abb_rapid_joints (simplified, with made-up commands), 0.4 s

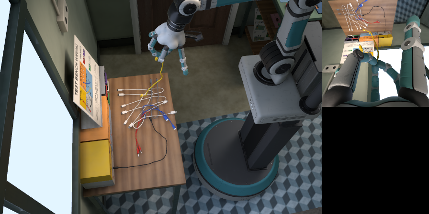R joints -7 -4 94 0 72 -26, 554 66 1469, 30 4 -95, 79 55 28, 0, tips 0 -6 134, 100 -32 140, 6 7 134, -6 7 134, -100 -32 140. Torso joints 849. Base. Camera 628 781 2360, -5 -49 -87, -99 11 0
MoveAbsJ [-7.3,-3.8,93.9,0.3,71.9,-26.2], v10, fine, tool0;
g_MoveTo 0.0;
Set_thumb [0.0,-6.2,133.7];
Set_index [99.9,-32.4,140.0];
Set_middle [5.5,6.6,134.2];
Set_ring [-5.8,7.2,134.4];
Set_little [-99.8,-31.9,140.2];
Set_torso [849.0];
Set_base [0.0,0.0,0.0];

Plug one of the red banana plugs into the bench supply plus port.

Set_thumb [0.0,8.2,120.7];
Set_index [100.5,-33.0,139.7];
Set_middle [-3.4,-5.1,121.9];
Set_ring [3.6,-4.9,121.7];
Set_little [-99.9,-32.0,140.4];
Set_base [0.1,0.0,0.0];
